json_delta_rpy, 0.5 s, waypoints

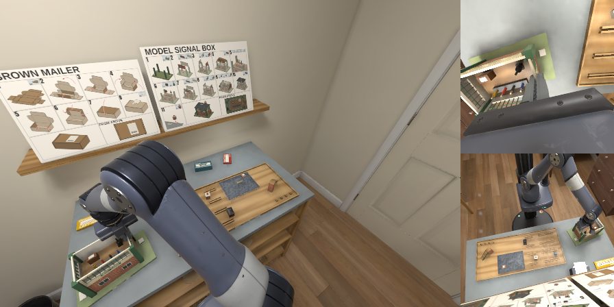R 471 284 127, 0 0 -100, 19 -98 0, 3. Base. Camera 16 112 755, 68 -39 -62, -50 -87 0

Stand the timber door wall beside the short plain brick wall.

{"arm": {"position": {"x": 0.2, "y": 0.2, "z": 0.2}, "grip": 0.12}}
